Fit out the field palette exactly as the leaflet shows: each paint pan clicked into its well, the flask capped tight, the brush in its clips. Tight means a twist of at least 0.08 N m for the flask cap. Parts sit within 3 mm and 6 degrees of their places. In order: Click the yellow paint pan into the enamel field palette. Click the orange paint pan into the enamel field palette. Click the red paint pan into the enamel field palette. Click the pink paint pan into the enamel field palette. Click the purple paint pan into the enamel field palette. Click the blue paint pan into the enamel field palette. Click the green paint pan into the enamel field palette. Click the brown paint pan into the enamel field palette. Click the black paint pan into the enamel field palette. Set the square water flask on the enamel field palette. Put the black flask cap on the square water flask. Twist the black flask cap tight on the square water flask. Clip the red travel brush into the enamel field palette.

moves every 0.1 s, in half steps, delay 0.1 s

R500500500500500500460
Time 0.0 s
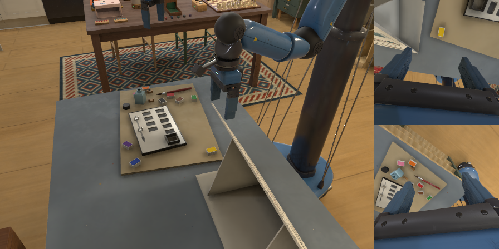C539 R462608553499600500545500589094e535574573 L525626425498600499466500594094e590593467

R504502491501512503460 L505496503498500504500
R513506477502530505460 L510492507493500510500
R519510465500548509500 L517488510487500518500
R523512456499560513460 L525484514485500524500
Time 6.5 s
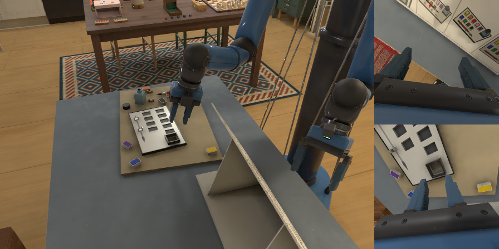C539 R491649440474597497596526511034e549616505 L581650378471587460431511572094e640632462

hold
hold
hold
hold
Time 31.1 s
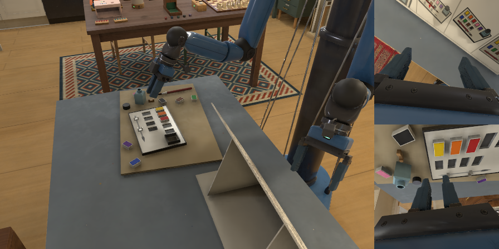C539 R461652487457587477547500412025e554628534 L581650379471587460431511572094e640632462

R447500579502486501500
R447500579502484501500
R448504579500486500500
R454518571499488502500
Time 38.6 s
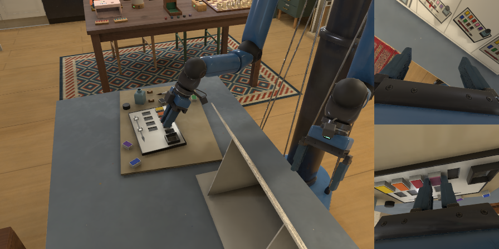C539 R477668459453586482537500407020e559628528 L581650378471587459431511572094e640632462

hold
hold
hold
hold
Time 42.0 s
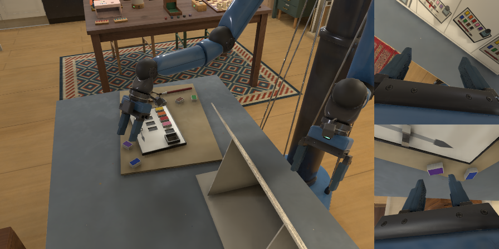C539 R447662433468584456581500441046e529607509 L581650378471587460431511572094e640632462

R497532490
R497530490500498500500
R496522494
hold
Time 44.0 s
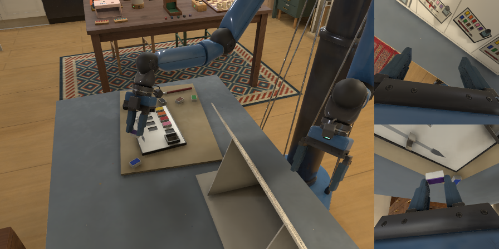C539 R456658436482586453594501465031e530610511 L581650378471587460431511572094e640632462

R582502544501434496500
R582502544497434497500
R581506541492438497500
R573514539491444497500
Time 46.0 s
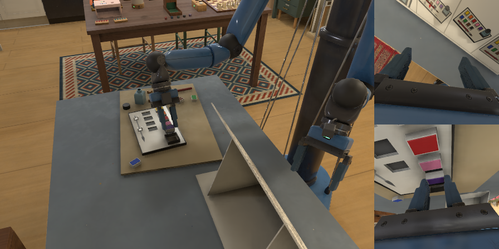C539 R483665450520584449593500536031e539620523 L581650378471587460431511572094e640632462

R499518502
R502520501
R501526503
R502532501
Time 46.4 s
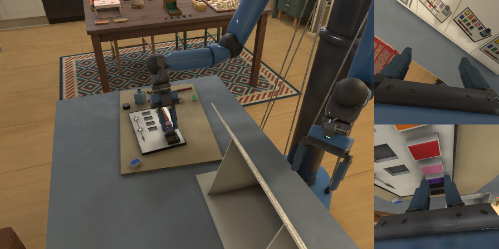C539 R483667450520583448593500536031e539619523 L582649379471587459431511572094e640631462

R502532501
R502530501
R502516501
R502502501504500499500
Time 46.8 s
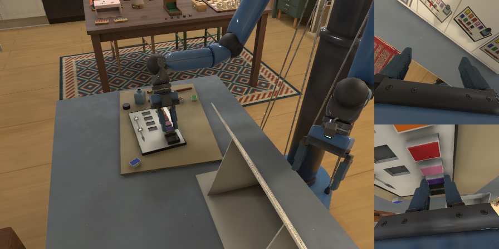C539 R483667450519583448593501536031e539619523 L582650379471587459431511572094e640631462

R502500501
hold
hold
hold
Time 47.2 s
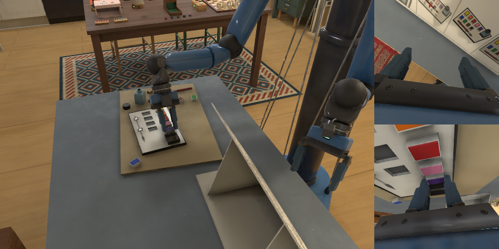C539 R483667450519584449593501536031e539620523 L581650378471587460431511572094e640632462

R500500500501500498510
R500500500501500498505
hold
hold
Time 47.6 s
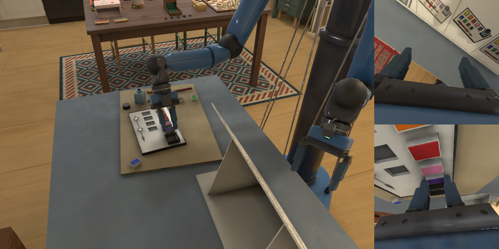C539 R483667450519584449593500536031e539620523 L581650378471587460431511572094e640632462

hold
R500498500
R500494500
R496474494502506501500
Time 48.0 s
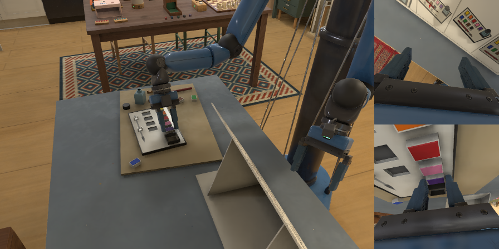C539 R483667450520584449593500536036e539620523 L581650378471587460431511572094e640632462

R489458483504514501500
R474468459508536503500
R458486434512556502500
R450496425508566501500
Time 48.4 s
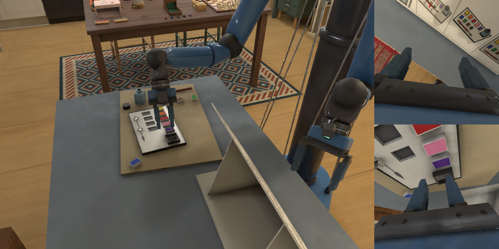C539 R478661444509586450599500516036e538619520 L581650379471587459431511572094e640632462

R448498424503568503500
R450498425498568506500
R450496425495568507500
R450494427489566507500
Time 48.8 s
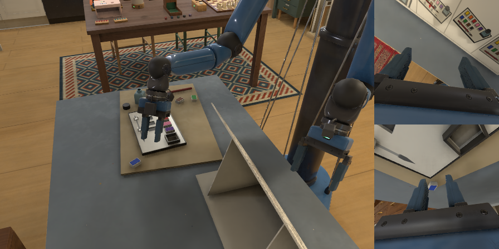C539 R467660427482587454594501466036e536613510 L581650378471587460431511572094e640632462

R452496432487562508500
R466504447487548506500
R480508465490530505500
R490508486495514502500
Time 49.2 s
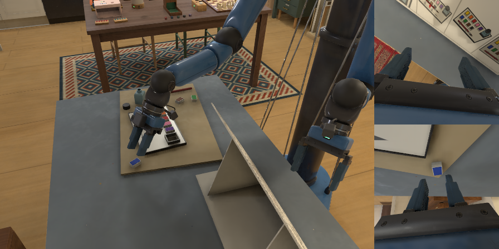C539 R458661414460582459573500431036e534604498 L581650378471587460431511572094e640632462

hold
hold
R502500501
hold
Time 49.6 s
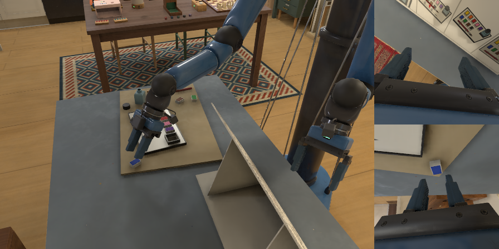C539 R457661413458581459570500429036e534603497 L581650379471587460431511572094e640632462

hold
hold
R500502500
hold
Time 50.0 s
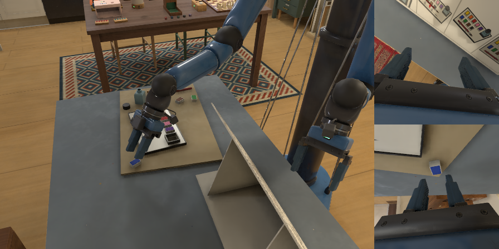C539 R457661412458581459570500429036e534603497 L581650378471587460431511572094e640632462

hold
hold
R498516495
R495532490
R493530489
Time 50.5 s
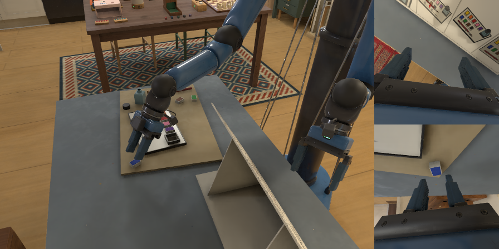C539 R457663412458581459570500429036e533601496 L581650379471587460431511572094e640632462

R494520494
R499510497
hold
hold
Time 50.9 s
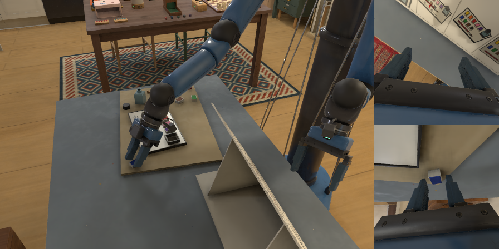C539 R456668410458581459570500429036e530596492 L581650378471587460431511572094e640632462

hold
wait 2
R500500500500500500464
hold
hold
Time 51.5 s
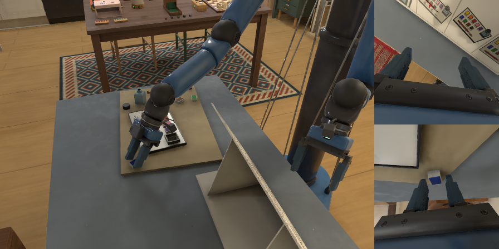C539 R456668410458581459570500429035e530596492 L581650378471587460431511572094e640632462

hold
hold
hold
R499486502
R499462504
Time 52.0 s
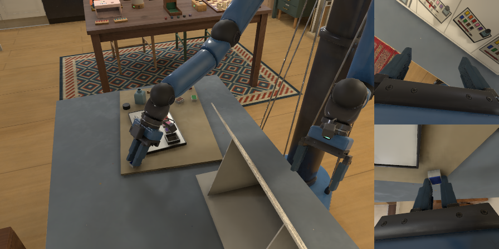C539 R456668410458581459570500429020e530596492 L581650378471587460431511572094e640632462

R499452525500504500500
R500458559500510500500
R499474587501514498500
R497490599501516498500
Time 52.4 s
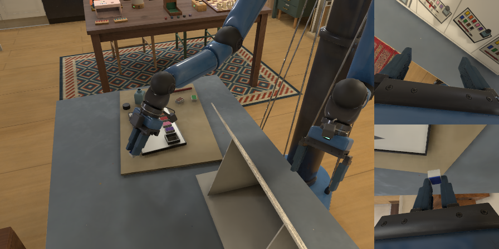C539 R456660414457581460568500427020e535605499 L581650378471587460431511572094e640632462

R497500603500518500500
R497502605502518501500
R497502605503518499500
R497502605501520498500
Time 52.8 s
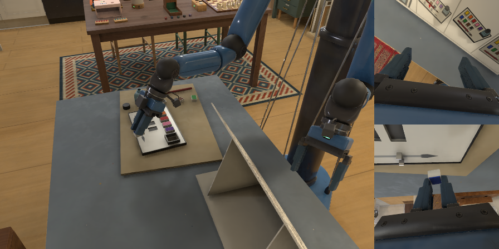C539 R456658436453581465559499419020e541617513 L581650379471587460431511572094e640632462

R497502605500520500500
R497500605501518503500
R495504602501518503500
R497510599500518500500
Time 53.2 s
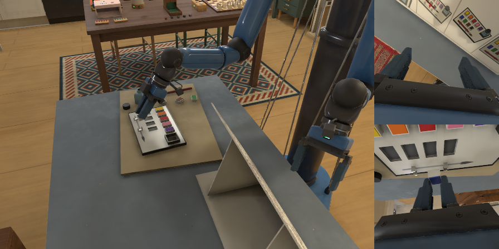C539 R455658459449582472547500412020e548624525 L581650378471587460431511572094e640632462

R498518576500514500500
R499530538
R500530513
R499516502
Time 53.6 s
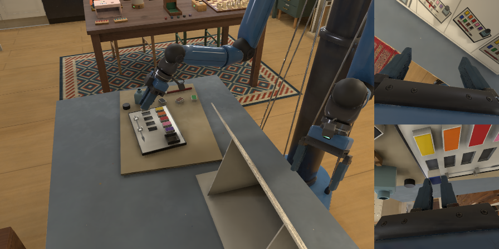C539 R455662478446581478537500407020e554627532 L581650379471587460431511572094e640632462

hold
hold
hold
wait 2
R500498500
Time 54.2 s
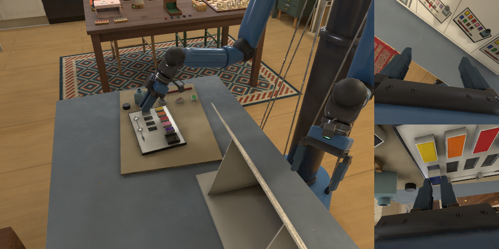C539 R455664478446581478537500407020e554627532 L581650379471587460431511572094e640632462

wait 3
R501504503499502502500
R503508503
R502512501
R501514498
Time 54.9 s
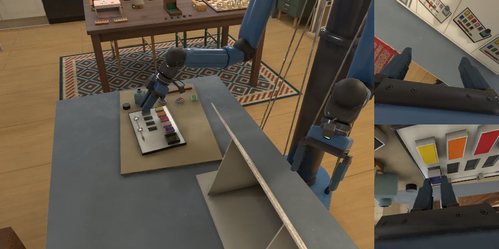C539 R455665479445581479536500407020e555628533 L581650378471587460431511572094e640632462

R500518500
R502520501
R501526503
R501532503
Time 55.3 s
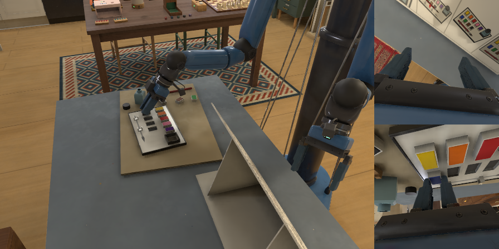C539 R455667478444580478536500407020e555628533 L582649379471587459431511572094e640632462

R501532503
R501530503
R501516503
R501504503
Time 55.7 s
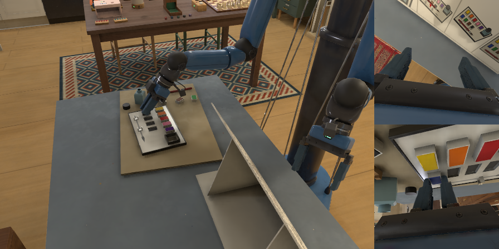C539 R455667478443579478536500407020e555628533 L582650379471587459431511572094e640631462

R502500501
hold
hold
hold
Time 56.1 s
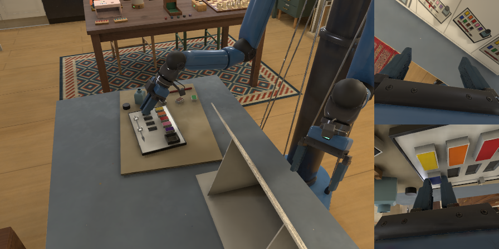C539 R455667478445580478536500407020e555628533 L581650378471587460431511572094e640632462

R502500501501500498510
R502500501501500498505
hold
hold
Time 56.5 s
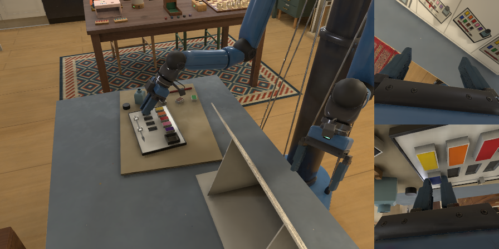C539 R455667478445581479536500407020e555628533 L581650378471587460431511572094e640632462

hold
hold
R499494502
R503476503503496499500
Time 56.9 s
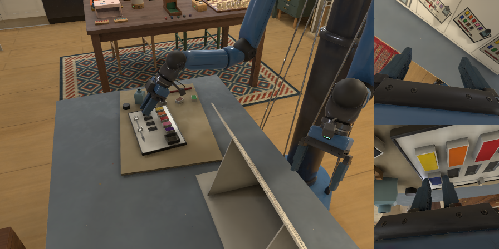C539 R455667478445581479536500407025e555628533 L581650379471587460431511572094e640632462

R514458509503488497500
R540468525509470493500
R568488541515450488500
R579496547515440488500
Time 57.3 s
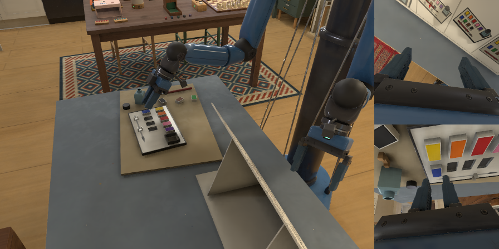C539 R460661481450583476547502412025e556628535 L581650378471587460431511572094e640632462

R581500548513438488500
R579502547508436490500
R579500547503436491500
R581500548501436492500
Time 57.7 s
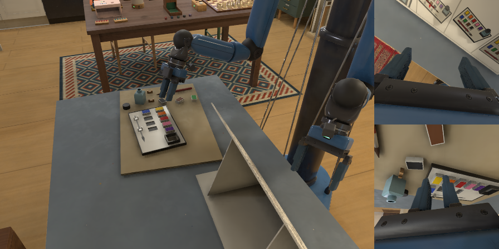C539 R477660492472589465582504443025e565631542 L581650379471587460431511572094e640632462

R581500548498434495500
R579498547492436497500
R575498546490440499500
R556506535492454499500
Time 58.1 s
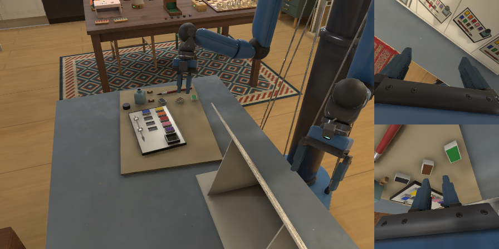C539 R495660502495589454599500489025e572632546 L581650378471587460431511572094e640632462

R535512521494472498500
R518508509498486499500
R504502501500496500500
hold
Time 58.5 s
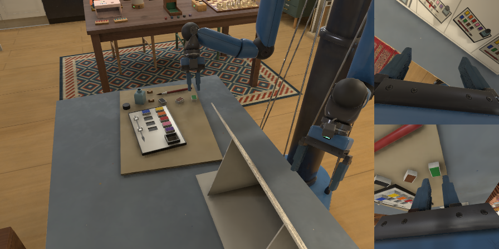C539 R504661507506587450599500513025e576632547 L581650379471587460431511572094e640632462

hold
R500518494500500500510
R500536487
R502534488
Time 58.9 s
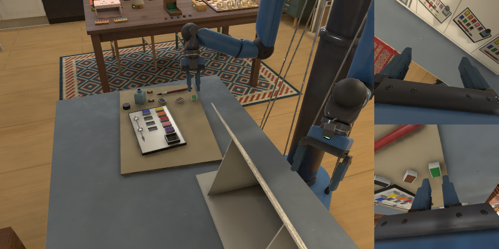C539 R504663506507587450599500513025e576632547 L581650379471587460431511572094e640632462

R501524492
R501512496
hold
hold
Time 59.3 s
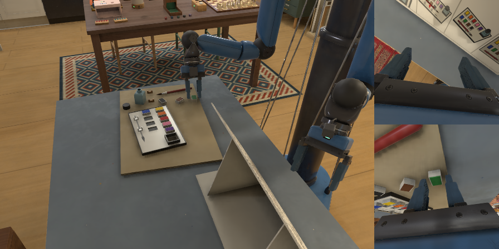C539 R504669504507587450599500513035e577632547 L581650378471587460431511572094e640632462

hold
hold
hold
R500500500500500500465
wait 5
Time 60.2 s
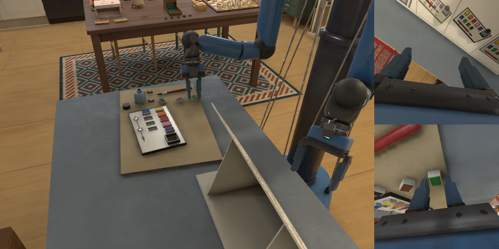C539 R504669505507587450599500513031e578632547 L581650378471587460431511572094e640632462

hold
hold
R498484499500502500500
R494458498501504498500
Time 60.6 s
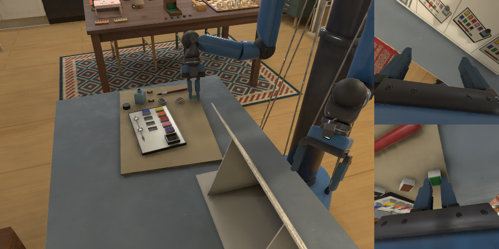C539 R504668504506587450599500513020e578632547 L581650378471587460431511572094e640632462

R476450483505518498500
R448464460511542498500
R426480444513560498500
R420494440511566498500
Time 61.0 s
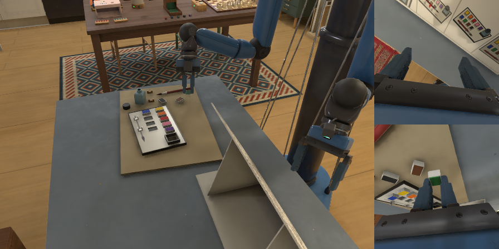C539 R498660500500589454600498496020e572632546 L581650379471587459431511572094e640632462

R420500440508568501500
R422500440505568504500
R421498442500568506500
R421498442497568508500
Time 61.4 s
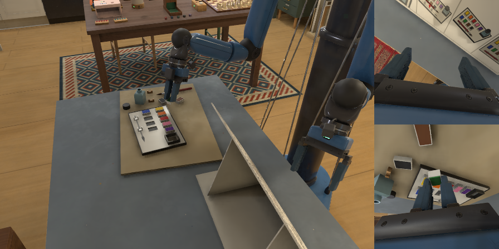C539 R480659487479592466585500447020e561630539 L581650378471587460431511572094e640632462

R423500443494568511500
R423506443490566511500
R440516455490550511500
R470530477495526507500
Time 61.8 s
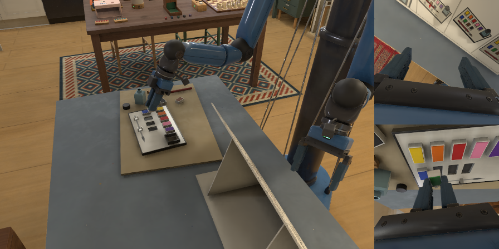C539 R461660472457588480544500410020e551626530 L581650378471587460431511572094e640632462

R491530495497510503500
hold
R501504504500500500500
hold
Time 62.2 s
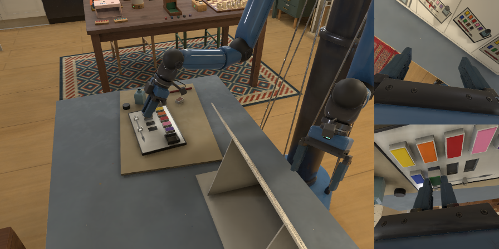C539 R458665471453587482536500407020e550625527 L581650378471587460431511572094e640632462

R500500500
R500502500
R500504500
R500508500
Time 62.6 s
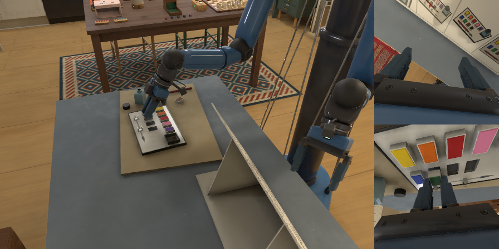C539 R458665471454587482536500407020e550625527 L581650378471587460431511572094e640632462

R500512500
R500516500
R502520501
R502524501
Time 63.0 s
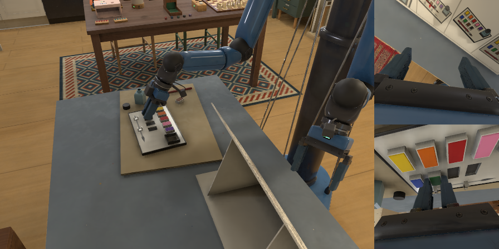C539 R458667470453586481536500407020e550625528 L581650379471587460431511572094e640632462

R501532503
R499534502
hold
R501526503
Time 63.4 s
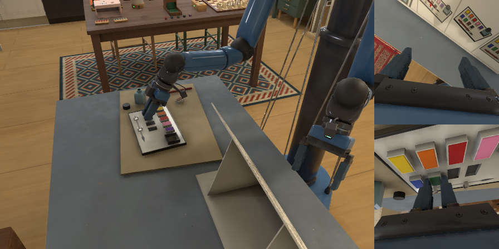C539 R458668470452585481536500407020e550625528 L582649379471587459431511572094e640631462

R501510503
R501502503
hold
hold
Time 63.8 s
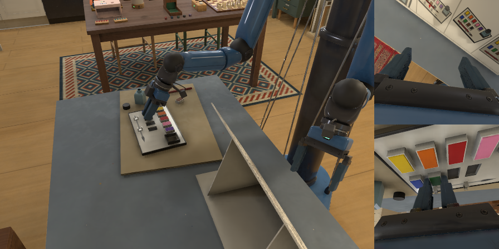C539 R458668470453586481536500407020e551626528 L581650378471587460431511572094e640632462

hold
hold
R500500500501500498510
R500500500503500499505
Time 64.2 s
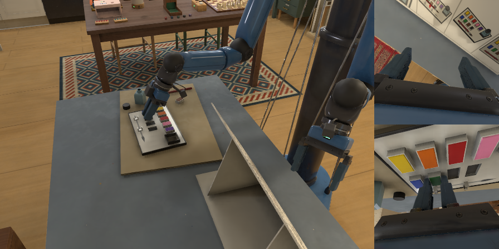C539 R458668470453586481536500407020e550626528 L581650378471587460431511572094e640632462

hold
hold
hold
R500500500500500500500
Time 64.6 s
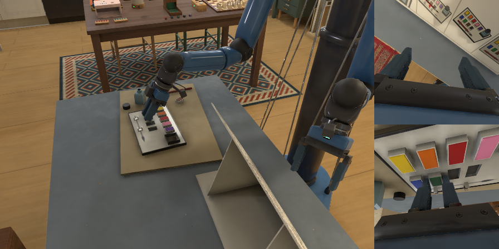C539 R458668471453587482536500407025e550625528 L581650379471587460431511572094e640632462

R501488503
R504466506500498500500
R519462519501490498500
R541474544501478498500
